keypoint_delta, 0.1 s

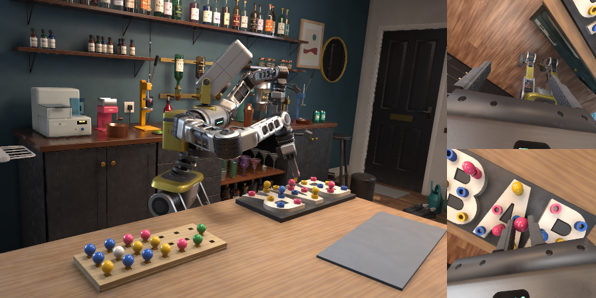R 293 351 1347, 36 93 -7, -18 0 -98, 25. L 266 189 1772, 0 100 0, -31 0 -95, 110. Base. Camera 473, 1 20 98, 100 -6 0

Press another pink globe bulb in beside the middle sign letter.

R528504527496499503509499519 L500500500500500500500500500
